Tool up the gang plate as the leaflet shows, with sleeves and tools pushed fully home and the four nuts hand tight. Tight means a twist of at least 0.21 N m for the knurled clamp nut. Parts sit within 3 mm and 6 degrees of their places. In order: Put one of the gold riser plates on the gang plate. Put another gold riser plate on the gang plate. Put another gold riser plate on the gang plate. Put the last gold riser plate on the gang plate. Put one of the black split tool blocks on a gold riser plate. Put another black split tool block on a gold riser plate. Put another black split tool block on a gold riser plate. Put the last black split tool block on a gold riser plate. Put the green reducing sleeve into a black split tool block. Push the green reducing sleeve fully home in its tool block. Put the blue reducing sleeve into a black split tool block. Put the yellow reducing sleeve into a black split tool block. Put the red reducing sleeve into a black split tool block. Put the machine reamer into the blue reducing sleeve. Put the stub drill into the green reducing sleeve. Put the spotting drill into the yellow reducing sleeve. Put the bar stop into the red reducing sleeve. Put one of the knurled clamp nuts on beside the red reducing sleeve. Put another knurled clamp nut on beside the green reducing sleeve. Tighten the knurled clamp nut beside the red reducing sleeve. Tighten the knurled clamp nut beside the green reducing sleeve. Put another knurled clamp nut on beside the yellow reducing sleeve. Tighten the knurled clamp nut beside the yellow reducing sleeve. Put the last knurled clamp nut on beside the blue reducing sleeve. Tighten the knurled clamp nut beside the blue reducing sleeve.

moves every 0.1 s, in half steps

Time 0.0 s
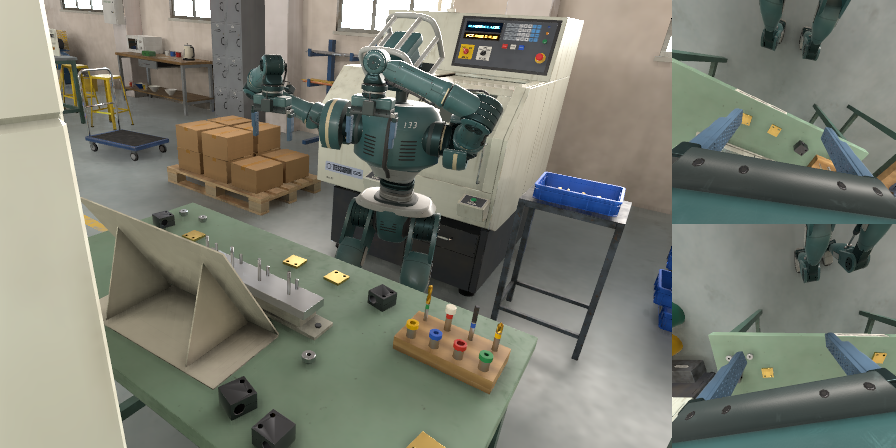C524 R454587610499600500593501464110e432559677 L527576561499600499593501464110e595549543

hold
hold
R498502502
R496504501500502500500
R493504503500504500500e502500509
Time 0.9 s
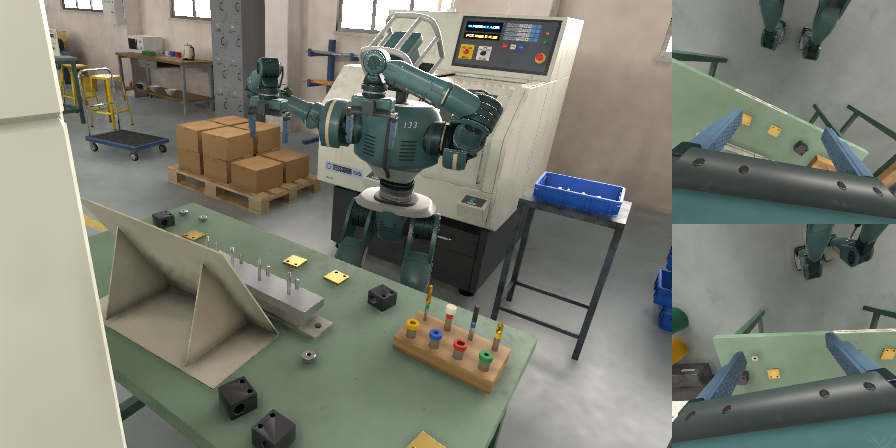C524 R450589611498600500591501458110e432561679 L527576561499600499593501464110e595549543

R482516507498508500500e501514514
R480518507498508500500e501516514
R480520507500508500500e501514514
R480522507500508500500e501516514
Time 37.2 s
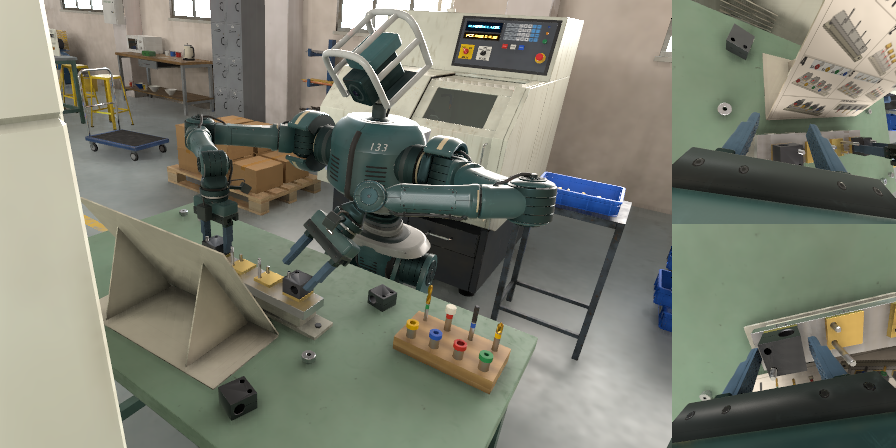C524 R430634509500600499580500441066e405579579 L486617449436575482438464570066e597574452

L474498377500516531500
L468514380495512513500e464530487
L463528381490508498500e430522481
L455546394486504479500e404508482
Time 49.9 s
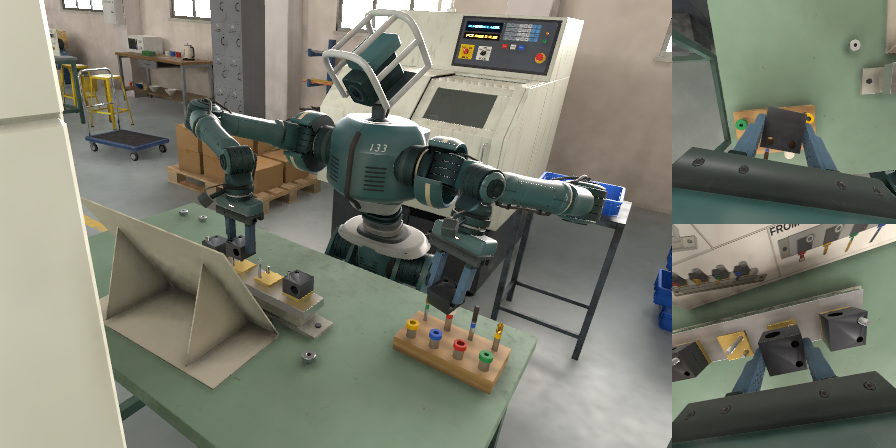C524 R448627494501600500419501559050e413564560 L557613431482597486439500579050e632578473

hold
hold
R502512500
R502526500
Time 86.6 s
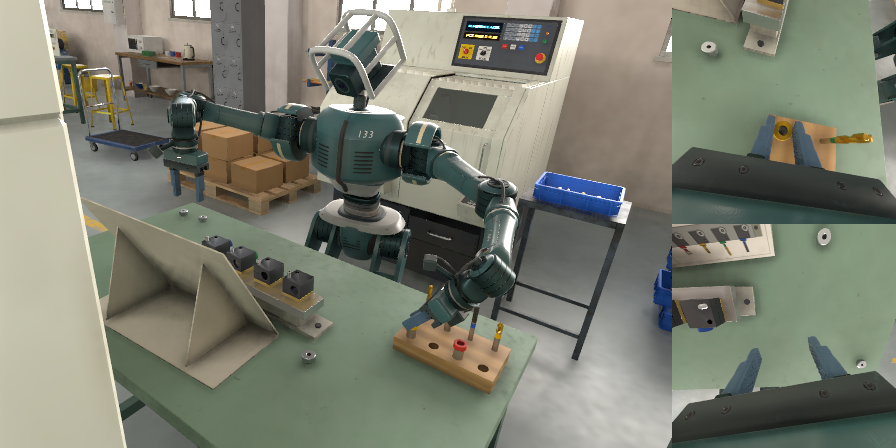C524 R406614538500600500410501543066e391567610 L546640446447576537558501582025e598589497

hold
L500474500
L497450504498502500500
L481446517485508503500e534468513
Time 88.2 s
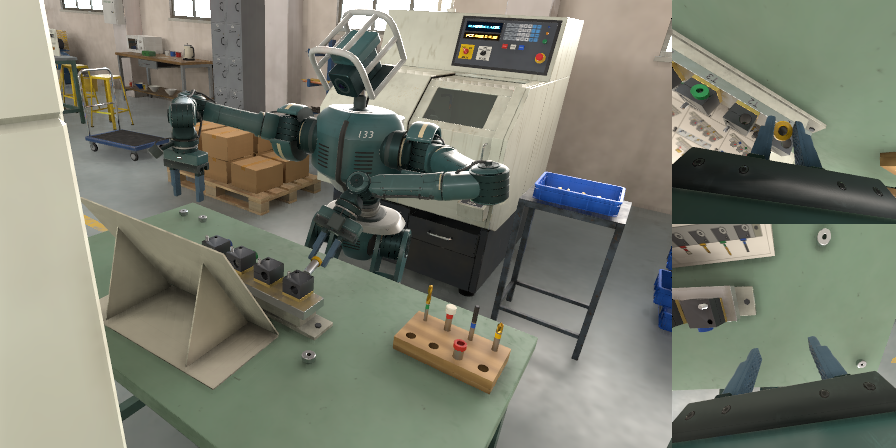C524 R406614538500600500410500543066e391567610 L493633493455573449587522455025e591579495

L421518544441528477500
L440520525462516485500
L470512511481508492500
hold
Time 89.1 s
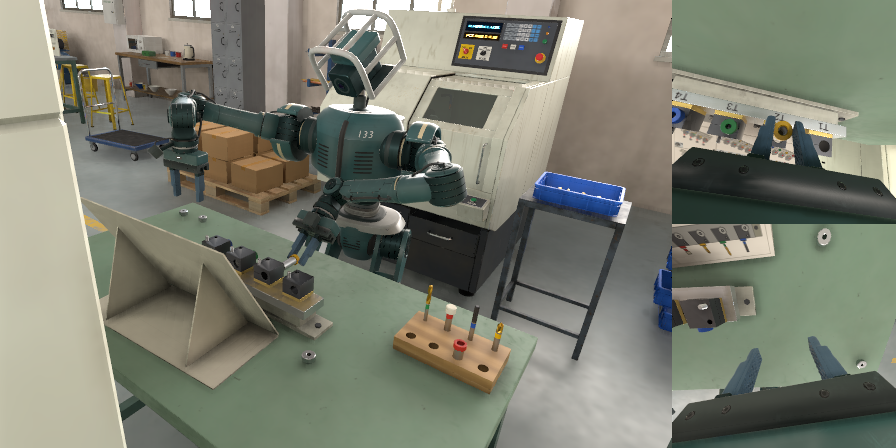C524 R406614538501600500410501543066e391568610 L482636497455563437582501443025e566580492

L496494491
L495498493
L495498495
L497500493
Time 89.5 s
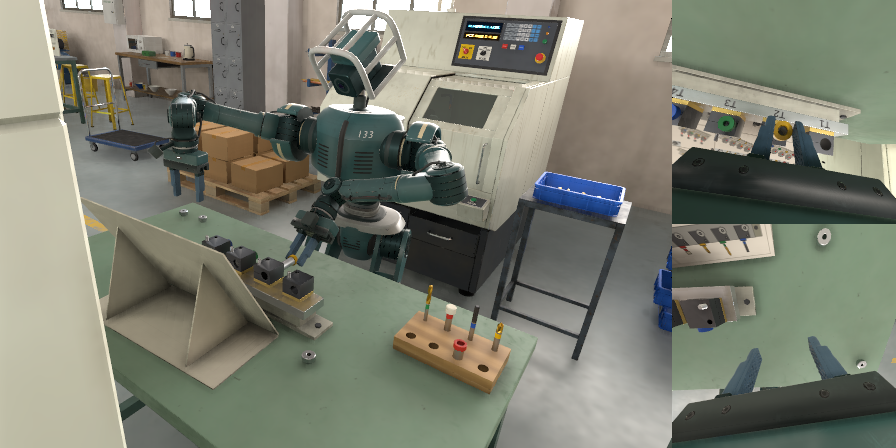C524 R406614538501600500410501543066e391568610 L481636496456563437582501443025e566579492

L495500493
L494500491
hold
hold
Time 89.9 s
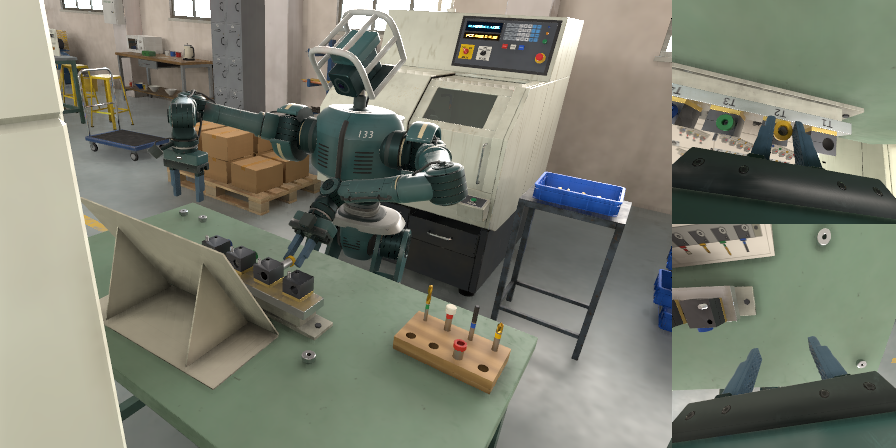C524 R406614538501600500410501543066e391568610 L480636494455563437582501443025e566579492

hold
L490500486
L481500472
L480500468
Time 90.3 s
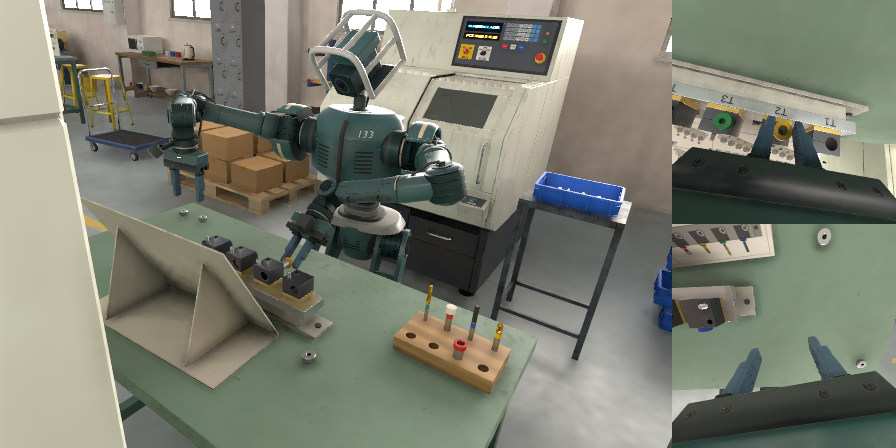C524 R406614538500600500410501543066e391568610 L478635491455563437582501443025e566579492

L483500472
L486500479
L490500486
L494500491
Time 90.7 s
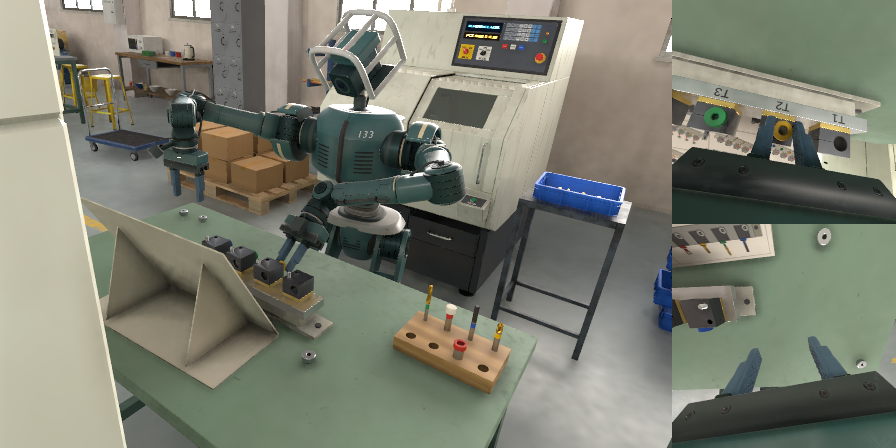C524 R406614538500600500410501543066e391568610 L475635487455563437582501443025e565579492

hold
L498500498
hold
hold
L498500498500500500515
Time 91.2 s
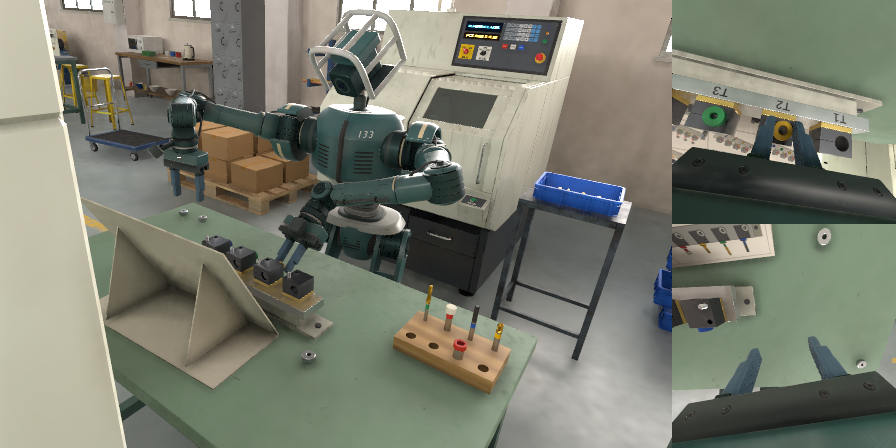C524 R406614538500600500410501543066e391568610 L474635486455563437582501443026e565579492

hold
L500500500
hold
hold
L500500502
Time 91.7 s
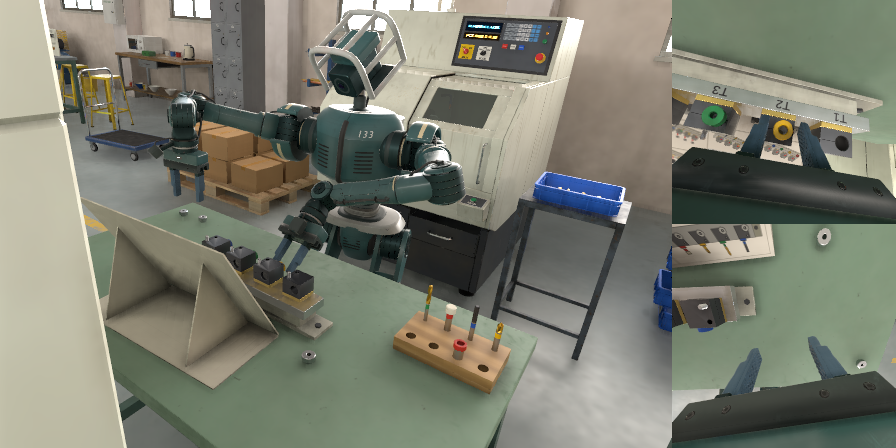C524 R406614538500600500410501543066e391568610 L474635486455563437582501443040e565579492

L505492507
L511478516
L515462515500498500500
L514452503502494502500
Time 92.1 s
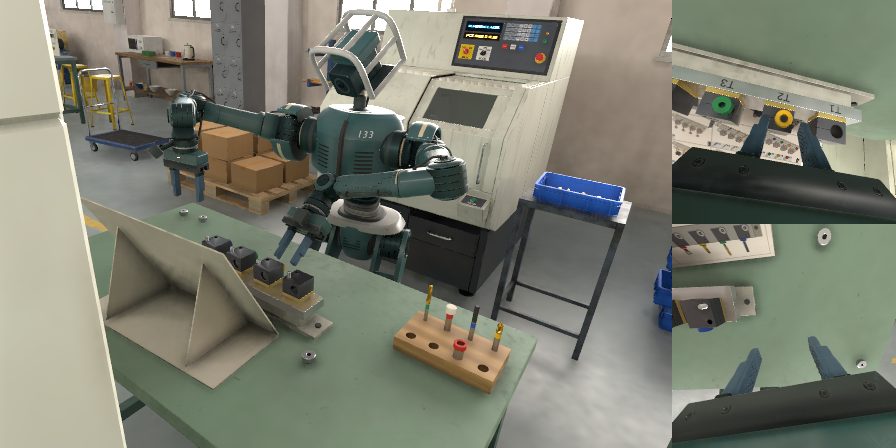C524 R406614538501600500410501543066e391568610 L476631488456563437582501443040e566576493

L525454484514478511500
L549468466532452526500
L565482455542432538500e565512500
L572492454543424541500
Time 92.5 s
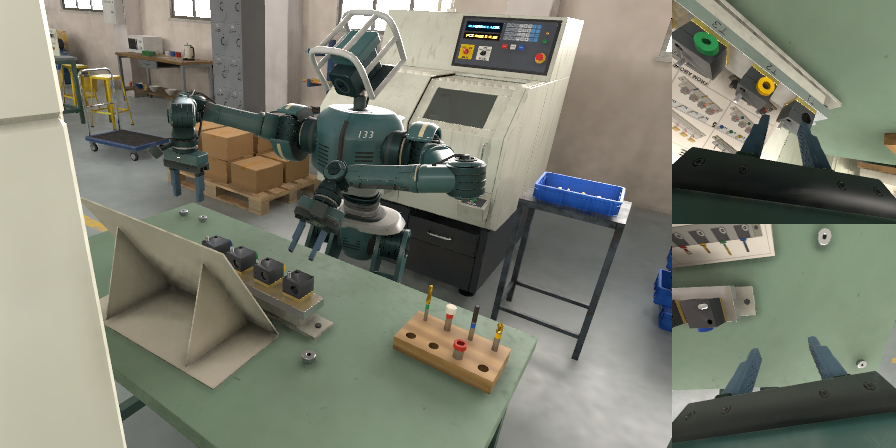C524 R406614538501600500410501543066e391568610 L488623481466570438594531483040e576576493

L572496454541418540500
L572500454537414542500
L570500454531412540500
L570500454527410540500
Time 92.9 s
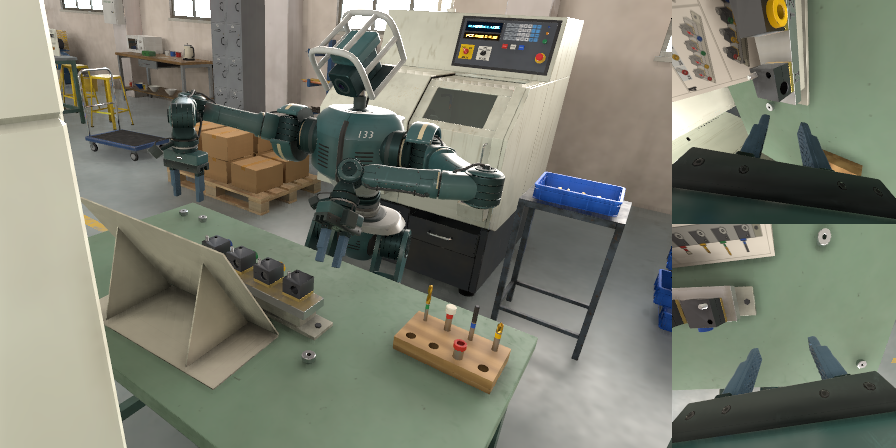C524 R406614538501600500410501543066e391568610 L504623471482579441567554551040e587581494

L572502452523408539500
L572504452517408538500
L572504454514406535500e529508507
L574504455510404534500
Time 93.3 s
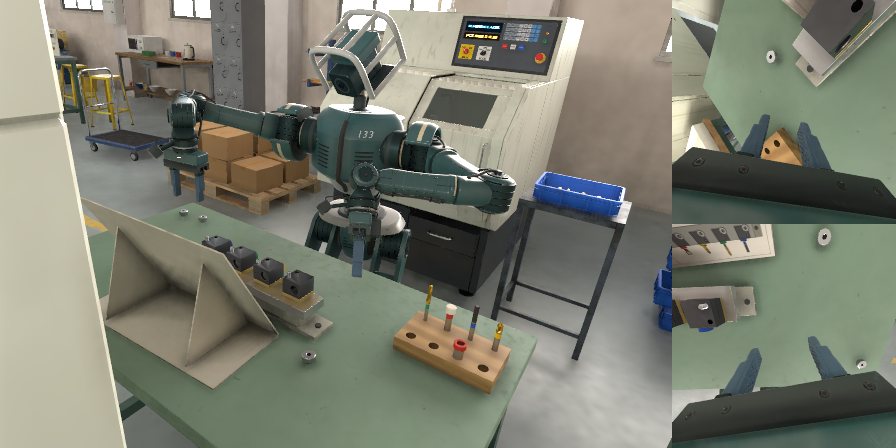C524 R406613538500600500410501543066e391567610 L520623461499584445500555584040e595584496

L572504454504404533500
L572506454498404532500
L572506452494404531500
L574506453490402531500
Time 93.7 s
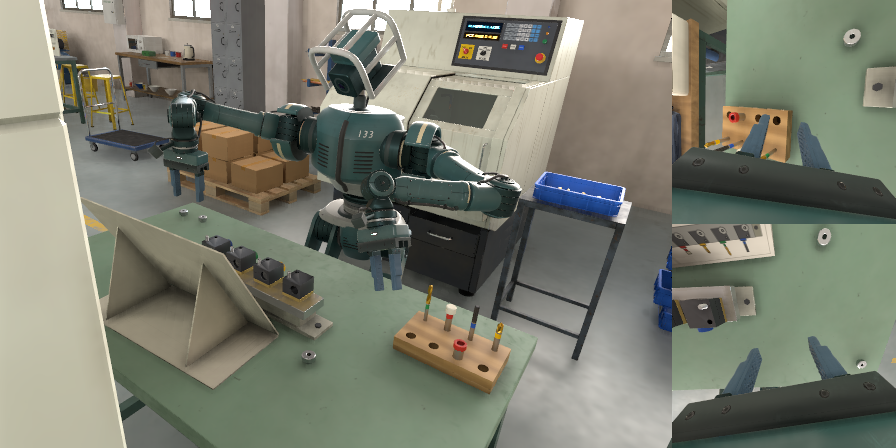C524 R406614538500600500410501543066e391567610 L537625450517585450431546556040e599587498

L572508454485404528500
L572508454481404527500
L572510454475404526500
L572512454471404523500
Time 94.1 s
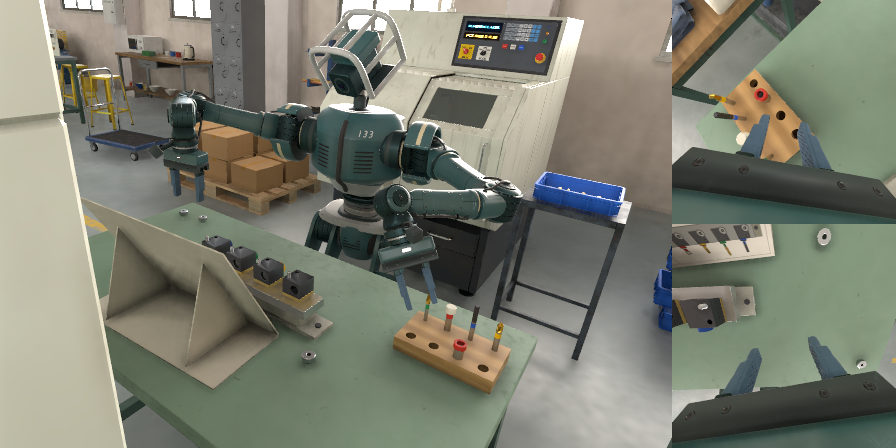C524 R406614538500600500410501543066e391567610 L553627440534583456406531486040e600591498

L569512456467408522500
L569514458461408521500e496510499
L565522459462418517500
L553528465467438512500
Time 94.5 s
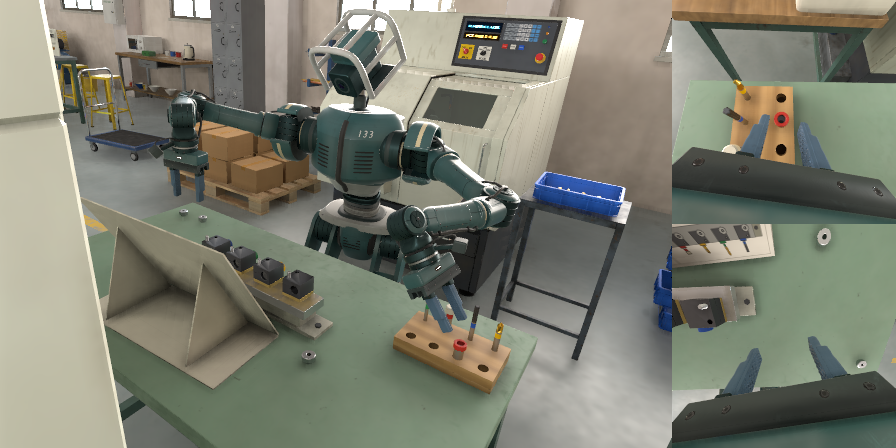C524 R406614538500600500410501543066e391567610 L566630432548579461429509430040e599594498

L537524476478462508500
L518510489491484502500
hold
hold
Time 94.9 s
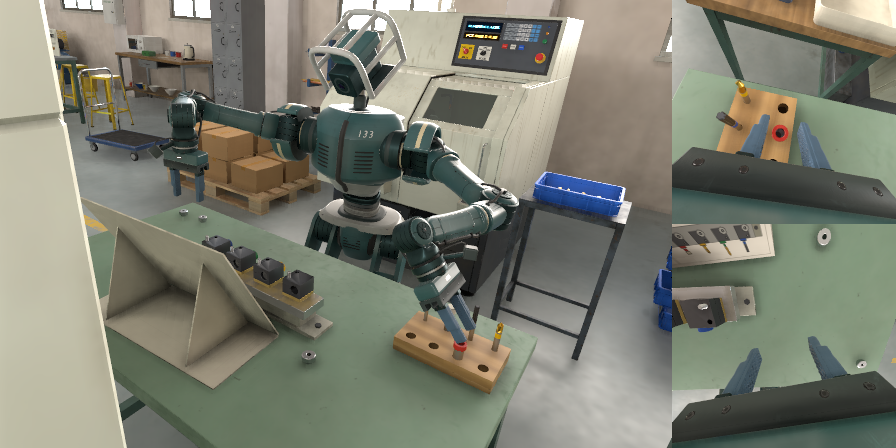C524 R406614538500600500410501543066e391567610 L571633429552577463442500418040e599595498

hold
hold
L500514502
L500526502498500500500
L502532500
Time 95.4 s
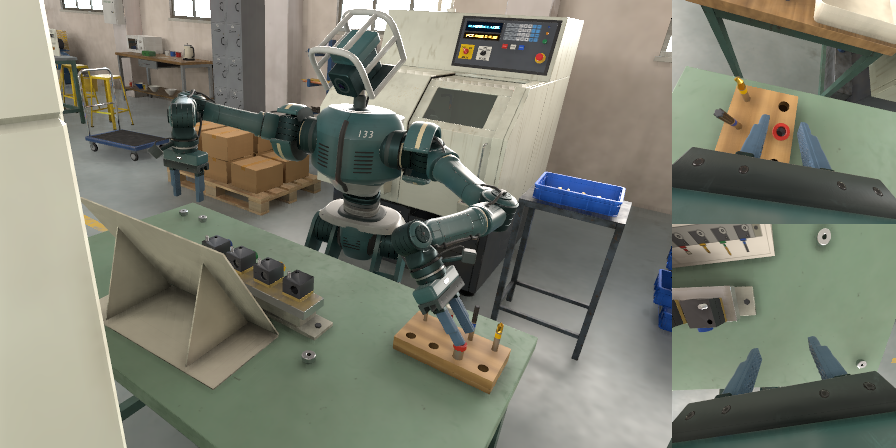C524 R406614538500600500410501543066e391567610 L571636429552576462442500419040e599596499

L502528500
L500516500
hold
L500500500
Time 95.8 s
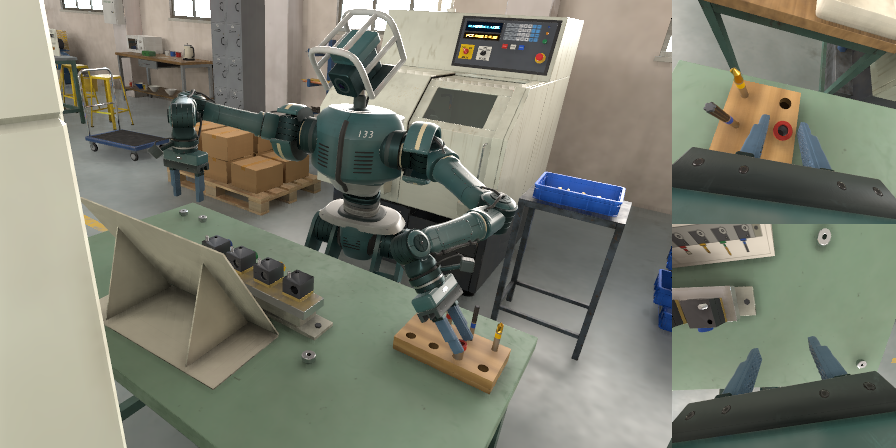C524 R406614538500600500410501543066e391567610 L571640429552576462442499418040e599598499

L500500500500498500473
hold
L500502500
hold
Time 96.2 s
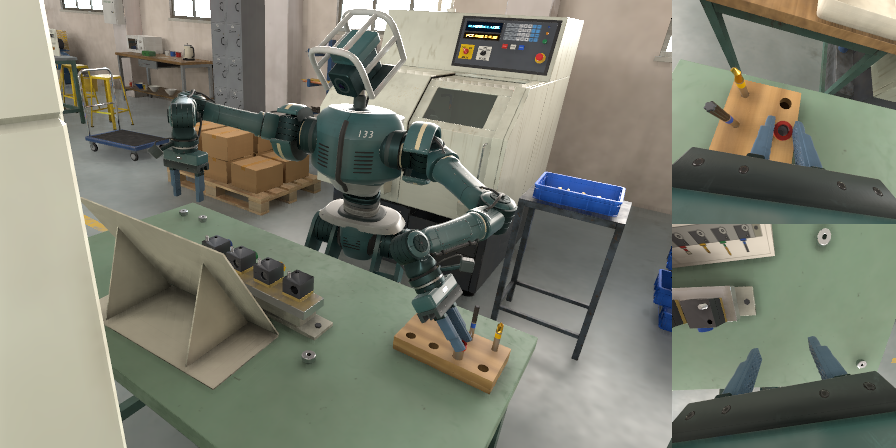C524 R406614538500600500410501543066e391567610 L571640429553576462443499418025e599598499

hold
hold
L500474500500500500490
L498446502502506498500
L486432510515532495500
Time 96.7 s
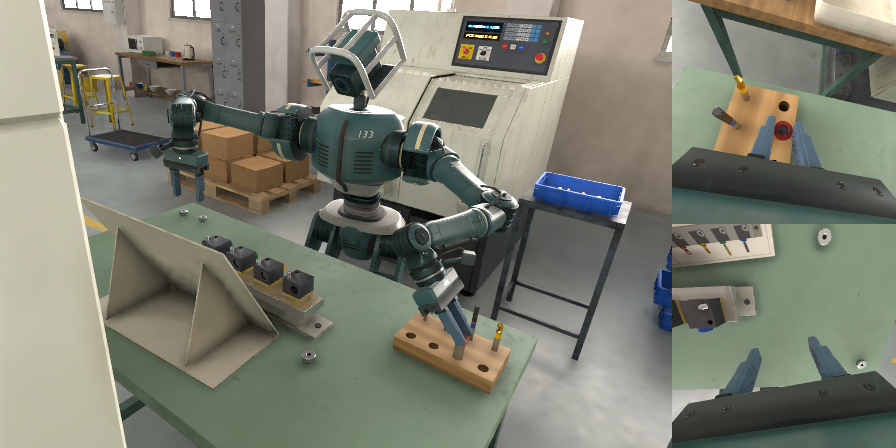C524 R406614538500600500410501543066e391567610 L571634429552576462441500419025e599596499

L474434522531560487500
L464448532538578483500
L454466540539588479500
L449480545535594476500
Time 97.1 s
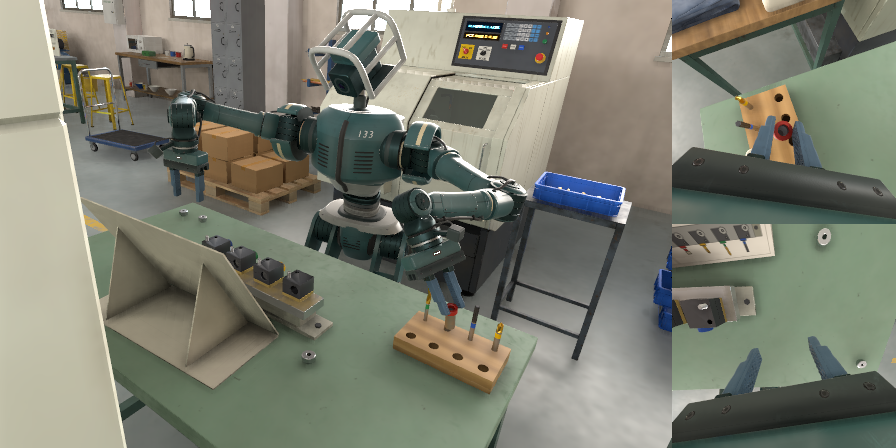C524 R406614538501600500410501543066e391567610 L563623436539581457410525466025e604590500

L446488549533596476500
L446494549527596475500
L444498549522598471500
L444502549518598471500e515488507
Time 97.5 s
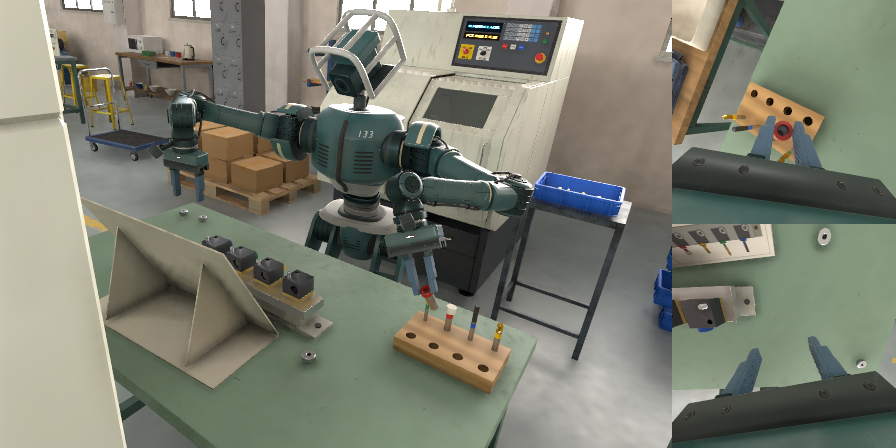C524 R406614538501600500410501543066e391567610 L551621447522584451420544540025e608587502

L444504551514598470500e513488507
L444506551508598469500e507490503
L444510549502598468500
L444510547496598465500
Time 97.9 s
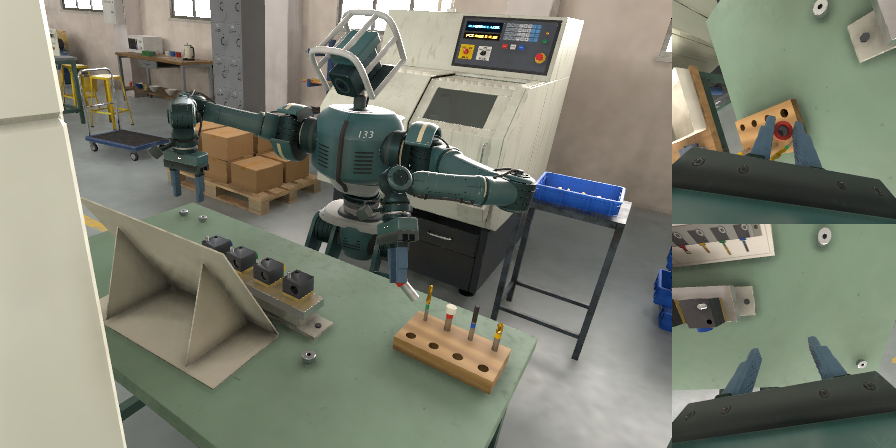C524 R406614538501600500410501543066e391568610 L539623458504584446481554582025e609585503

L444510547492596464500
L444512547489596463500
L444514547483594462500
L443516546477594461500
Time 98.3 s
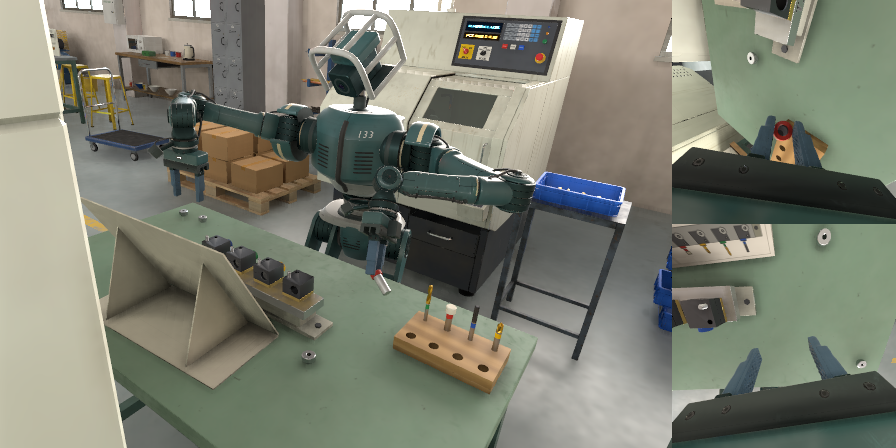C524 R406614538500600500410501543066e391568610 L526625468486580442555555563025e608585502

L443516544475592461500e487492492
L445518545469590460500
L445518543465586461500
L444520540459584458500
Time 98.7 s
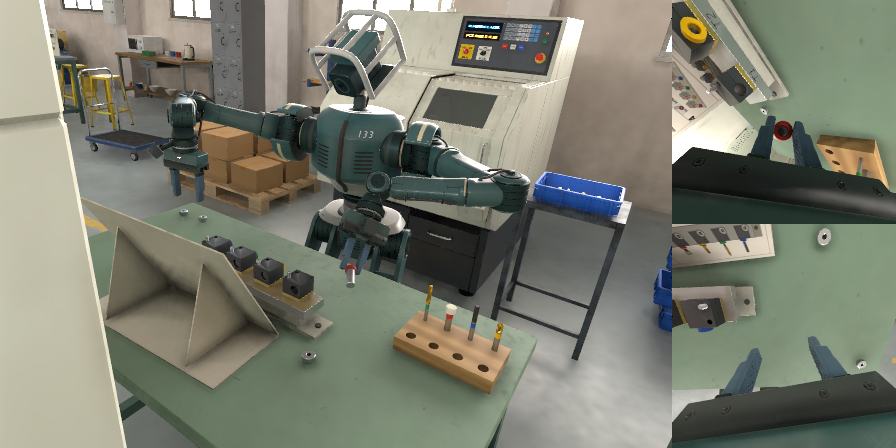C524 R406614538500600500410501543066e391568610 L513630477469573439593538498025e604585500

L442522538457580459500
L446526529460566464500
L454526518468548474500e460496484
L472516509482526486500e473496491
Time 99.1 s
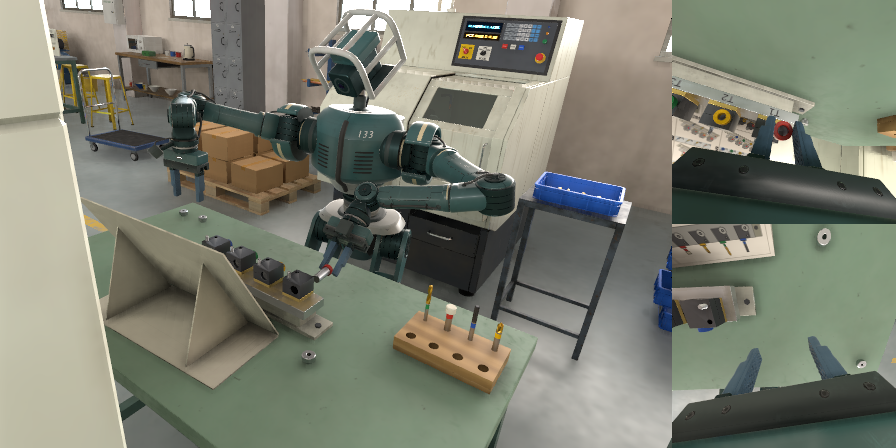C524 R406614538500600500410500543066e391567610 L501635484457564437584504446025e595585496

L491504502495508495500
hold
hold
hold
hold
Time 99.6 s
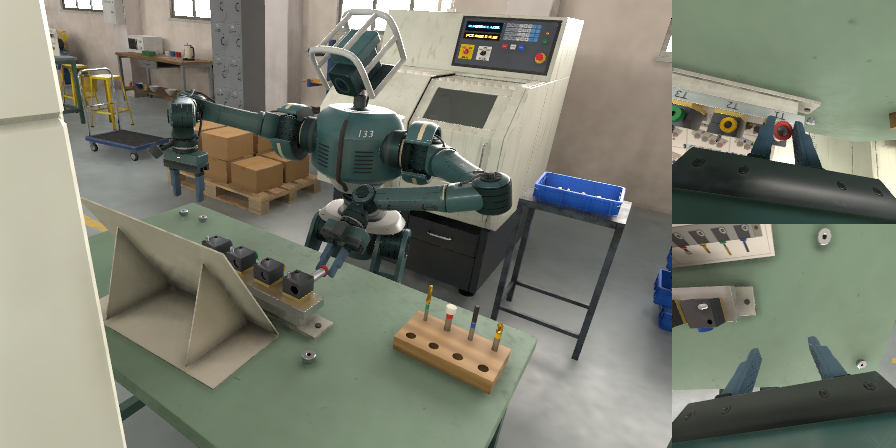C524 R406614538500600500410501543066e391567610 L500636484456564437582500443025e594585496

L497500493
L494498489498500500500
L494498491
L495498493
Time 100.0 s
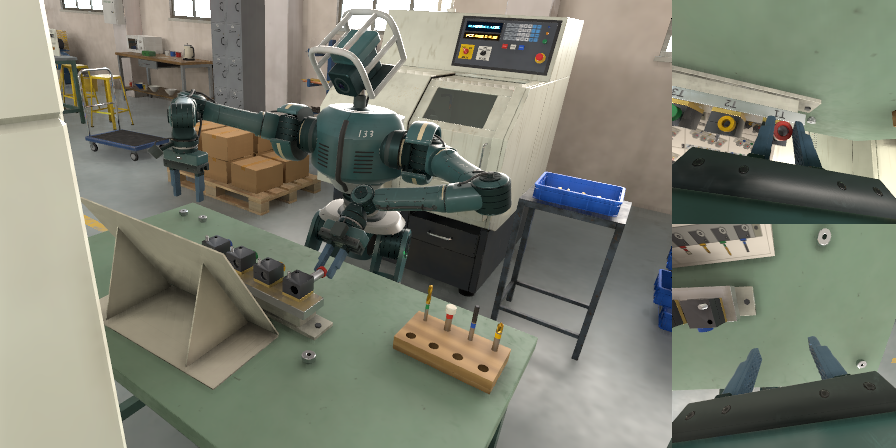C524 R406614538500600500410501543066e391567610 L499635482456564436582500443025e593585496

L496500491
L494500491
hold
hold
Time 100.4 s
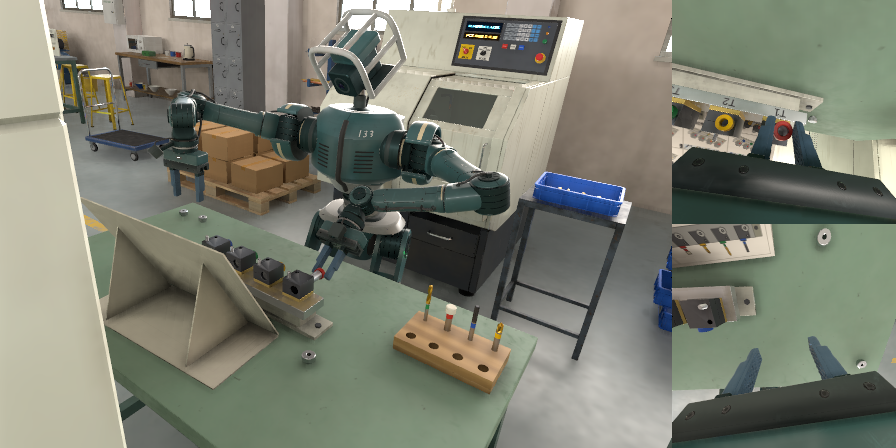C524 R406614538500600500410501543066e391567610 L498635481456564436582500443025e593585495

hold
L490500486
L481500472
L477498469
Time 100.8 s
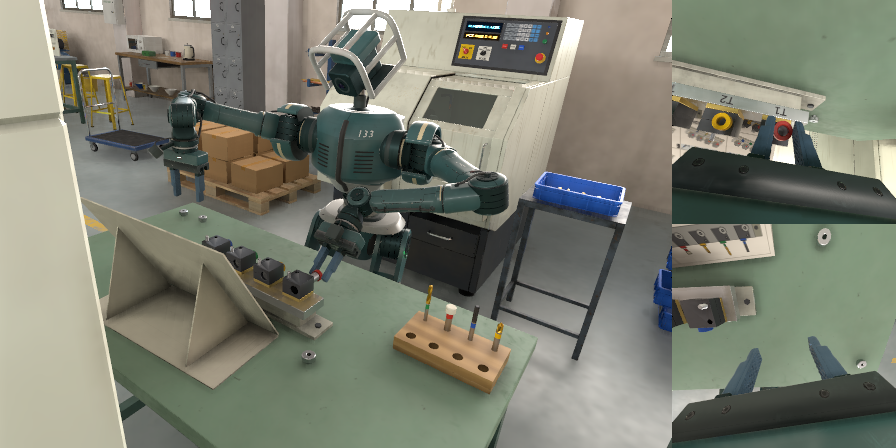C524 R406614538500600500410501543066e391567610 L496635478456564436582500443025e591584495

L481498472
L486498479
L490500486
L495500493
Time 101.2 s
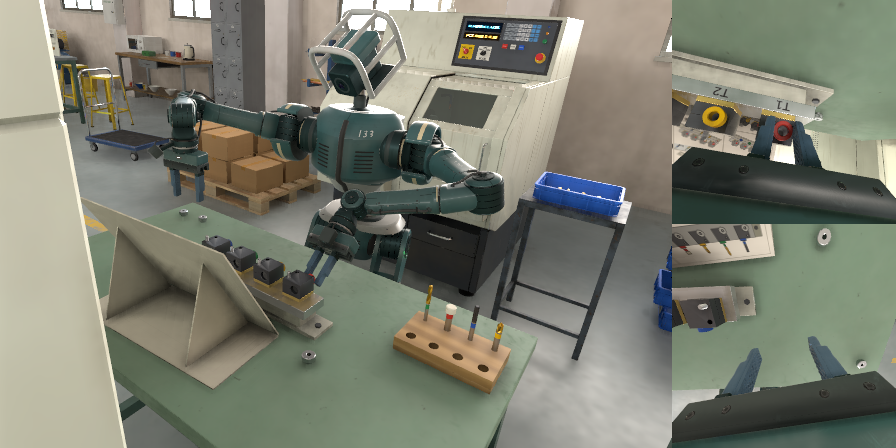C524 R406614538500600500410501543066e391567610 L493635473456564437582500443025e589584494

L498500498
hold
hold
L498500498500500502515
hold
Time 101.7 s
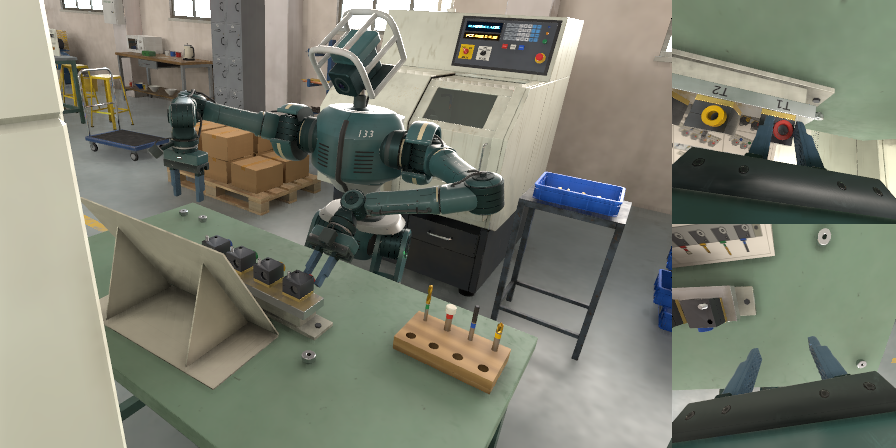C524 R406614538500600500410501543066e391567610 L493635473456563437582500443028e589584494

L498500498500500500500
hold
L498500500
hold
L505492507500500500489
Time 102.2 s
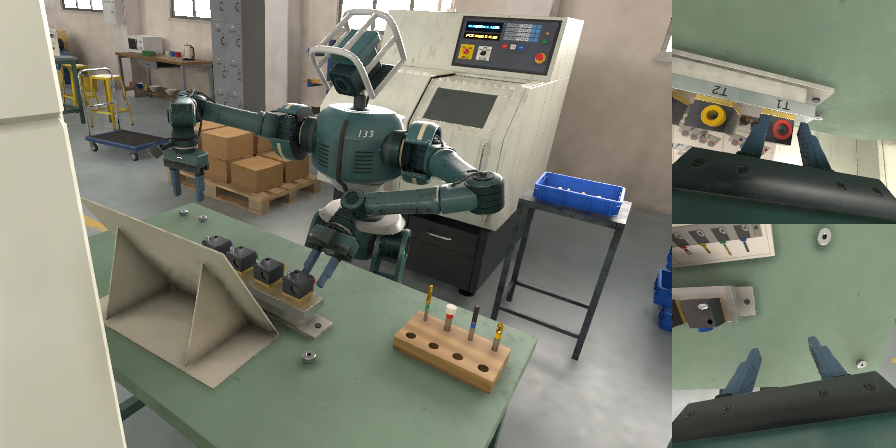C524 R406614538500600500410501543066e391567610 L493635473456564437582500443040e589584494

L517480517502498502500
L544468516510488514500
L573460503526472535500
L598456490541456552500
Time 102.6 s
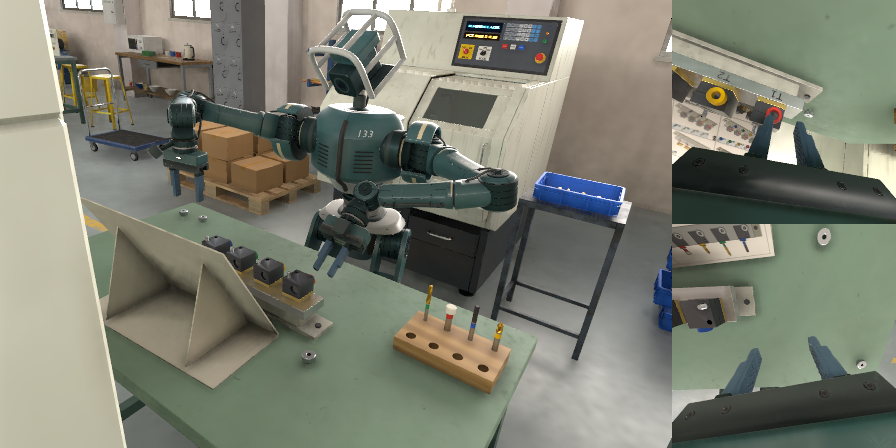C524 R406614538501600500410501543066e391567610 L502629475454563438586516452029e601583498

L614456479551446563500
L621460472558442568500
L622464468560442568500
L623468464561440566500
